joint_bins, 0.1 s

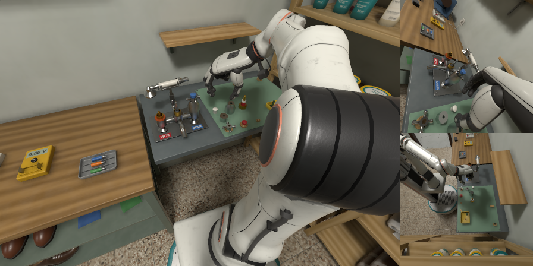R joints 32 -5 104 18 84 -123, 530 -122 1022, 19 -6 -98, 61 79 7, 62, tips 21 22 177, 34 103 178, 9 106 178, -14 57 94, -30 55 85. Torso joints 352. Base. Head -17 49. Camera 15 133 1416, 63 -20 -75, -30 -96 0

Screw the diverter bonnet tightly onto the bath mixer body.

131 131 134 133 122 119 89 128 130 128 128 128 128 128 129 128 128 128 128 128 128 128 128 128 128 128 128 128
